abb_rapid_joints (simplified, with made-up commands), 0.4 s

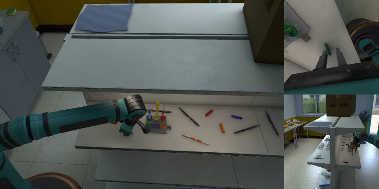R joints 9 1 97 11 91 -138, 638 -43 40, -13 21 -97, -78 -62 -3, 28. Base. Camera 468 -587 923, 29 60 -74, 88 -47 -4
MoveAbsJ [8.5,1.3,96.9,11.0,90.7,-137.8], v10, fine, tool0;
g_MoveTo 28.3;
Set_base [0.0,0.0,0.0];

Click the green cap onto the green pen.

MoveAbsJ [7.4,3.5,94.3,11.4,95.2,-138.5], v40, fine, tool0;
Set_base [-0.1,0.0,0.0];
